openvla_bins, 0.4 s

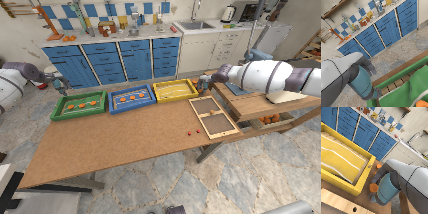R 326 -137 863, 0 64 77, -20 -76 62, 32, tips 21 29 153, 30 82 154, 6 82 154. L -671 -120 763, 1 65 76, 23 74 -63, 50, tips 21 -23 153, 30 -93 154, 6 -94 155. Base. Head -12 50. Camera 602, 0 -64 -77

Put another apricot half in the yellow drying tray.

126 111 108 128 128 128 37 128 128 128 128 128 128 128 128 128 128 128 128 128 128 128 108 128 128 128 128 128 128 128 128 128 128 128 128 128 128
